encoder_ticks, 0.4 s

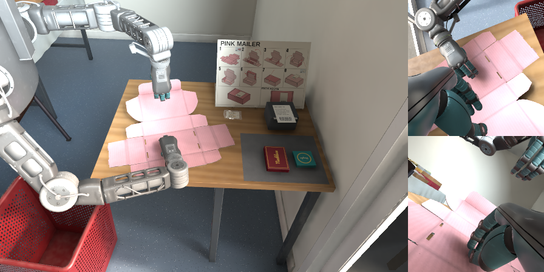R joints 26 28 -22 70 111 -84 -92, 513 -154 15, -4 64 -77, -5 77 64, 0, tips 17 44 122, 24 58 125, 6 59 126, -10 40 66. L joints 91 -1 -84 66 87 -101 -20, 510 -50 226, -4 66 -75, -4 75 66, 22, tips 15 -29 124, 21 -65 126, 4 -65 125, -12 -66 122. Torso joints 299. Base. Camera 489 -960 861, 16 70 -70, 98 -20 2
2339,2369,1795,2840,3312,1087,999,0,17,44,122,24,58,125,6,59,126,-10,40,66,3088,2035,1095,2798,3042,903,1821,22,15,-29,124,21,-65,126,4,-65,125,-12,-66,122,299,0,0,2048

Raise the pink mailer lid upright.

2331,2369,1791,2838,3302,1093,994,42,10,1,125,24,58,125,6,59,126,-9,40,66,3003,2329,1216,3082,3097,1053,1808,22,15,-28,124,21,-65,126,4,-65,125,-13,-67,122,296,0,0,2048
